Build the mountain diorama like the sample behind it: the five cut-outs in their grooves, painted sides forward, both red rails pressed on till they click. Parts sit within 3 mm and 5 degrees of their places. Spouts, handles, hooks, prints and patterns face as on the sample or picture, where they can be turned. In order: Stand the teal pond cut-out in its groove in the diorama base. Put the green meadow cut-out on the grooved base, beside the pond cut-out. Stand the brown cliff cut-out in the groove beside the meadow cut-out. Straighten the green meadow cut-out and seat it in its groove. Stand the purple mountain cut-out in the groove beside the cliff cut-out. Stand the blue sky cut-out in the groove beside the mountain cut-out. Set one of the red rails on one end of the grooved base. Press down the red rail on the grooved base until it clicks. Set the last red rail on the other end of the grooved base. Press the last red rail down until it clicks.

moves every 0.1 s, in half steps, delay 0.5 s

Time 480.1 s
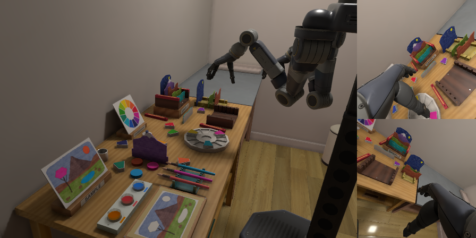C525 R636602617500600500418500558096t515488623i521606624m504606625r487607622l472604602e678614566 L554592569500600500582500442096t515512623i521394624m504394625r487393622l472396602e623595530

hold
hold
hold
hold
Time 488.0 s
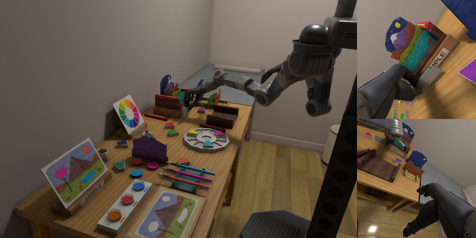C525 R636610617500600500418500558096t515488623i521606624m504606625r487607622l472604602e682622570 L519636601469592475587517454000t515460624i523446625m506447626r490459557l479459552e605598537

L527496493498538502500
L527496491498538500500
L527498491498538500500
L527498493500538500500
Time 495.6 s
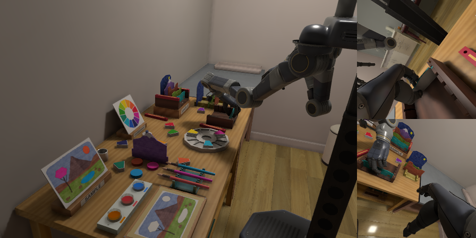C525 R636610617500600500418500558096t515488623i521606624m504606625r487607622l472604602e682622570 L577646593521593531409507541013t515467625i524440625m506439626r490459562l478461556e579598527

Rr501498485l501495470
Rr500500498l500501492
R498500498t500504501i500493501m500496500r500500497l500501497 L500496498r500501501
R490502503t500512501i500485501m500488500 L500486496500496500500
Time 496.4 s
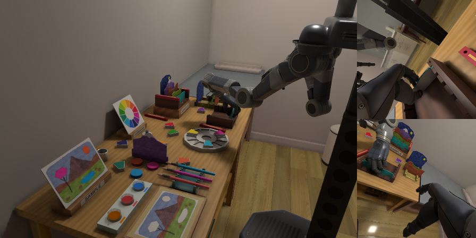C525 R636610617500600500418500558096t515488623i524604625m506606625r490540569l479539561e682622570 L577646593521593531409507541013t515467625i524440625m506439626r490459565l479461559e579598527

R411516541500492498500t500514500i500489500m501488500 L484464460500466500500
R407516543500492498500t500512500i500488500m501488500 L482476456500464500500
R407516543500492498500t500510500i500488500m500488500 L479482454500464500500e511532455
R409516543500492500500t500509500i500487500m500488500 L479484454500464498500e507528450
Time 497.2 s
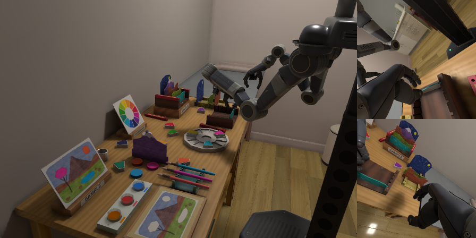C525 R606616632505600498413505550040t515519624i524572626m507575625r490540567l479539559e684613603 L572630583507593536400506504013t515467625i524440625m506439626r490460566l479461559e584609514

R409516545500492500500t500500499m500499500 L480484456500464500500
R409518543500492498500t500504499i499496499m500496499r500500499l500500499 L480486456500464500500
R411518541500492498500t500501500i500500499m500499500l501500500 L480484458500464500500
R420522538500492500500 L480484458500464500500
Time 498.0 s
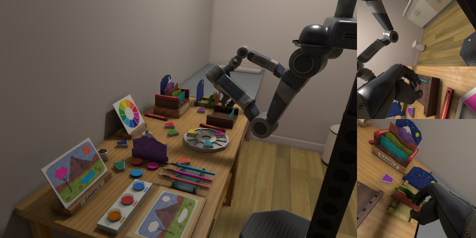C525 R567624651509599496408510538012t515533624i523560625m506560625r490540566l479539559e657595623 L562623565488593535413507451013t515467625i524440625m506439626r490460566l479461559e592618498

R502508500 L494494481500486500500
R502502498500500500500
R502502498 L500498498
hold
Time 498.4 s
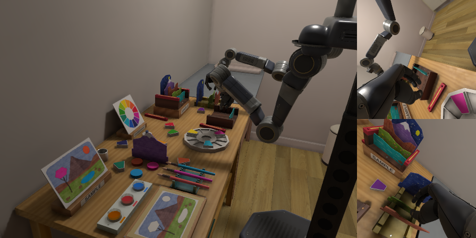C525 R556630656510599496407511535015t515532624i523562625m506561625r490540566l478539560e648591623 L558620556479593531428507430013t515467625i524440625m506439626r490460566l479461559e597620494

hold
hold
hold
hold
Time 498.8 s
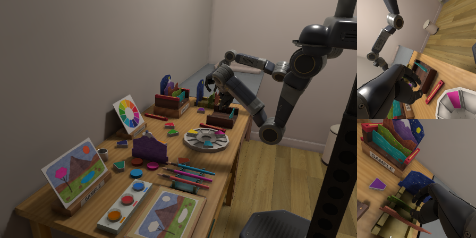C525 R556631656510599496407510535015t515532624i523562625m506561625r490540566l478539560e648591623 L556620554478593530433507426013t515467625i524440625m506439626r490460566l479461559e598621493

R502496496
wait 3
R502512498
R502526500
R502536500
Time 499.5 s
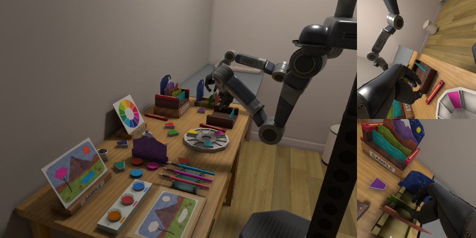C525 R556631656510599496407510535015t515532624i523562625m506561625r490540566l478539560e648591623 L557620554478593530433507426013t515467625i524440625m506439626r490460566l479461559e597621493

R502538498e500506496
R502534498
R502524498
R500512498
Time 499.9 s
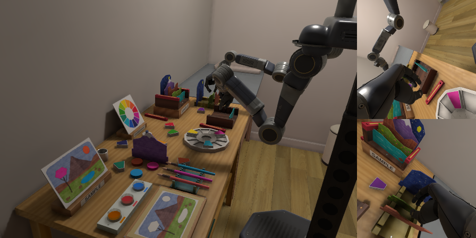C525 R557634656510599496407511535015t515532624i523562625m506561625r490540566l478539560e648592622 L557619554478593530433507426013t515467625i524440625m506439626r490460566l479461559e597621493

R500502498
hold
Rt500504500i500497500m500496500
Rt500505500i500496500m500495500
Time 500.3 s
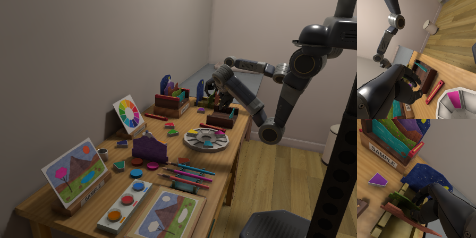C525 R557642656510599496407511535015t515532624i523562625m506561625r490540566l478539560e649594621 L557619554478593530433507426013t515467625i524440625m506439626r490460566l479461559e597621493

Rt500505500
Rt500505500i500496500m500495500
Rt500504500i500496500m500495500
Rt500504500i500496500m500495500
Rt499500500i500495500m500500499
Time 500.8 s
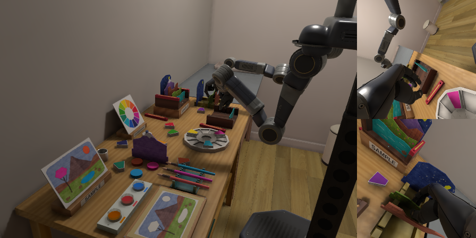C525 R557642656510599496407510535009t515534624i523560625m506558625r490540566l478539560e649594621 L557619554478593530433507426013t515467625i524440625m506439626r490460566l479461559e597621493

Ri500495500m500501499
Rt500506498i500499499m499497498
Rt501511496i499498498m499494498r500501498l501500498
Rt502515495i499496497m499492497r500500497
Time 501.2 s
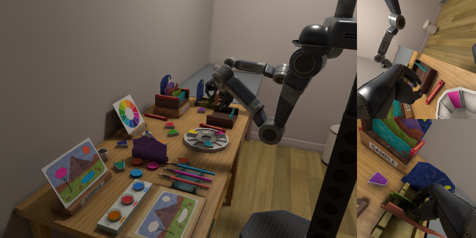C525 R557642656510599496407510535001t515538625i523555625m507554626r490540566l478539560e649594621 L557619554478593530433507426013t515467625i524440625m506439626r490460566l479461559e597621493

Rt501513496m500494498l501500497
Ri499495498r500500497
Rm500493497r500500497l501500497
hold
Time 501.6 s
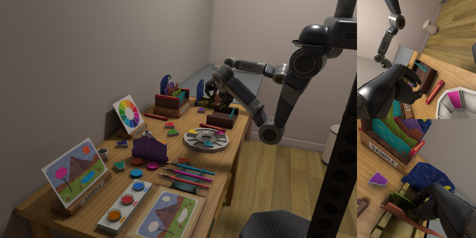C525 R557642656510599496407510535000t515539624i524554625m506554625r490540565l478539559e648594621 L556620554478593530433507426013t515467625i524440625m506439626r490460566l479461559e597621493

R502496498r500500497l500500498
R502484498l500500498
R500466498
R500440498r500501498l500501498
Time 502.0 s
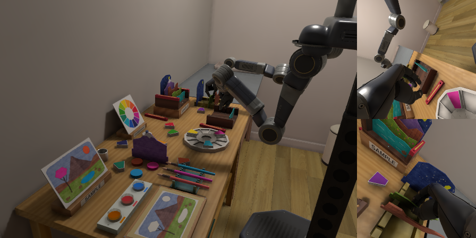C525 R557642656510599496407510535000t515540624i524554625m507554625r490540562l479539556e649594621 L557619554478593530433507426013t515467625i524440625m506439626r490460566l479461559e597621493

R502418496
R503402492
R506396483t502511496r499501498l500501499e496466522
R510404463502500502500e504476517
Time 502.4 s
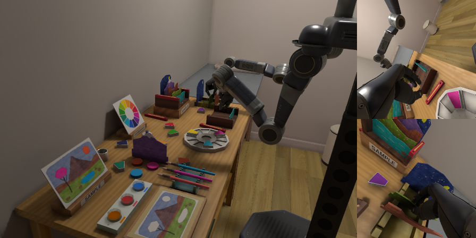C525 R557639656510599496407510535000t515540624i524554625m507554625r490540559l479540554e649593622 L556620554478593530433507426013t515467625i524440625m506439626r490460566l479461559e597621493

R516420439504500504500e511494507
R523450416506500505500r500502499l500501499
R526482402506500505500
R527508396506500505500
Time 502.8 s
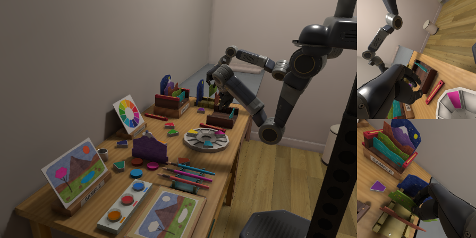C525 R557619655509600496407510535000t515540624i524554625m507553625r490541557l479541552e648588626 L557620554478593530433507426013t515467625i524440625m506439626r490460566l479461559e597621493

R527522398506500505500
R527530398506500505500
R527530398505498507500e522544464
R527532398505498507500e522542462
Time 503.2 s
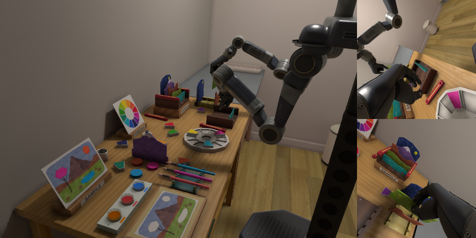C525 R561608638505600500407505536000t516540624i524554625m507553625r490543556l478542551e652591625 L557620554478593530433507426013t515467625i524440625m506439626r490460566l479461559e598621493

R526532400506500505500e518540458
R524534408506500505500e517538455
R520538422504500504500
R513536449502500502500
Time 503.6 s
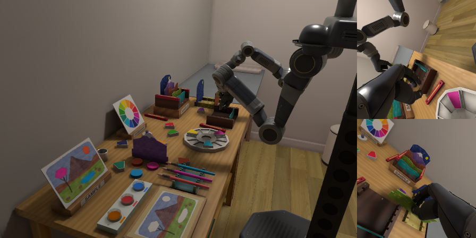C525 R566613617501600505406499535000t516540624i524554625m507553625r490543556l478542551e657602617 L556620554478593530433507426013t515467625i524440625m506439626r490460566l479461559e598621493

R506530479
R502520496
R502510500500498500500
hold
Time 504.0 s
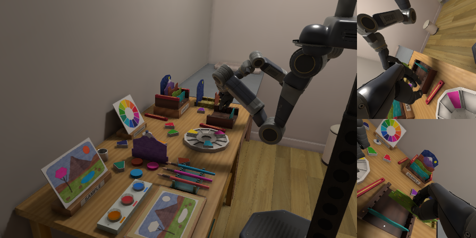C525 R571621597497600509407494535000t516540624i524554625m507553625r490543556l478542551e662610607 L557620554478593530433507426013t515467625i524440625m506439626r490460566l479461559e598621493

hold
Rt501511496m499492496
hold
hold
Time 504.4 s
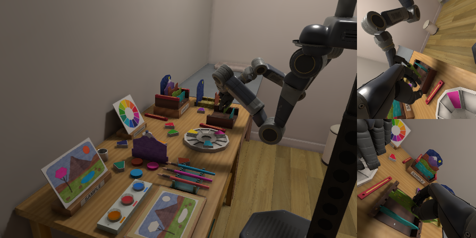C525 R572626595496599510407493535000t516540624i524554625m507553625r490543556l478542551e664613604 L556620554478593530433507426013t515467625i524440625m506439626r490460566l479461559e597621493

R500500498503498494500
R500502498503494490500
R500502500503492488500
R500504500503494488500
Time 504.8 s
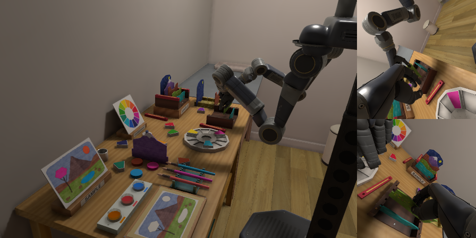C525 R572626595496599509406493535000t516540624i524554625m507553625r490543556l478542551e664613604 L556619554478593530433507426013t515467625i524440625m506439626r490460566l479461559e597621493

R500508498503496492500
R500514498
R502516498
R502516498
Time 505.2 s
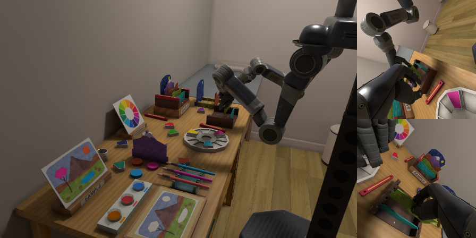C525 R572627595502599511405498531000t516540624i524554625m507552625r490543556l478542551e661611606 L556620554478593530433507426013t515467625i524440625m506439626r490460566l479461559e597621493

R500510496
R500506496498500502500
R500506498496500504500
R504508504492500503500
